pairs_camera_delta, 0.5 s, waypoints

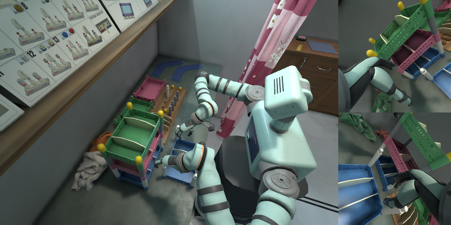R 82 124 859, -3 65 76, -97 15 -17, 38, tips 13 14 104, 20 64 105, 6 64 105. L 1 221 642, -3 64 76, 96 22 -15, 81, tips 13 10 103, 20 -89 104, 6 -90 105. Base. Camera 935, 3 -65 -76

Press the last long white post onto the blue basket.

R: position x=-94 y=-131 z=+117 rotation rx=-0.1 ry=+5.1 rz=+5.4 grip=-1 thumb thumb_x=+0 thumb_y=+0 thumb_z=+0 index index_x=-1 index_y=+0 index_z=+0 middle middle_x=+0 middle_y=+0 middle_z=+0 | L: position x=+0 y=-1 z=+1 rotation rx=-0.1 ry=+0.0 rz=+0.0 thumb thumb_x=+0 thumb_y=+0 thumb_z=+0 index index_x=+0 index_y=+0 index_z=+0 middle middle_x=+0 middle_y=+0 middle_z=+0 | base forward=+0 left=+0 turn_left=+0.0
